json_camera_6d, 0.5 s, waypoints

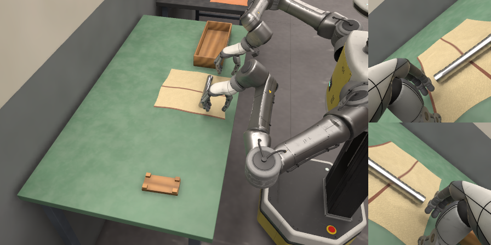R 193 -232 1426, -5 69 72, -97 -22 14, 44, tips 14 21 135, 25 81 135, 6 81 135, -11 81 131. L 131 -65 1261, -4 69 72, 97 22 -15, 43, tips 14 -21 134, 24 -80 135, 6 -81 136, -12 -82 131. Base. Camera 894, 0 -70 -71
{"right": {"position": [0.193, -0.232, 1.426], "rotation": [-0.251, 0.687, -0.682, -0.967, -0.216, 0.137], "gripper": 0.044, "thumb": [0.014, 0.021, 0.135], "index": [0.025, 0.081, 0.135], "middle": [0.006, 0.081, 0.135], "ring": [-0.011, 0.081, 0.131]}, "left": {"position": [0.131, -0.065, 1.261], "rotation": [0.258, -0.686, 0.680, 0.965, 0.216, -0.148], "gripper": 0.043, "thumb": [0.014, -0.021, 0.134], "index": [0.024, -0.080, 0.135], "middle": [0.006, -0.081, 0.136], "ring": [-0.012, -0.082, 0.131]}, "base": [0.000, 0.000, 0.000]}

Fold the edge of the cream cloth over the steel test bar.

{"right": {"position": [0.191, -0.222, 1.434], "rotation": [-0.251, 0.686, -0.683, -0.967, -0.216, 0.137], "gripper": 0.044, "thumb": [0.014, 0.020, 0.134], "index": [0.025, 0.081, 0.135], "middle": [0.007, 0.081, 0.135], "ring": [-0.011, 0.081, 0.131]}, "left": {"position": [0.130, -0.057, 1.270], "rotation": [0.258, -0.686, 0.680, 0.965, 0.216, -0.148], "gripper": 0.044, "thumb": [0.014, -0.021, 0.134], "index": [0.024, -0.080, 0.135], "middle": [0.006, -0.081, 0.136], "ring": [-0.012, -0.082, 0.131]}, "base": [0.000, 0.000, 0.000]}
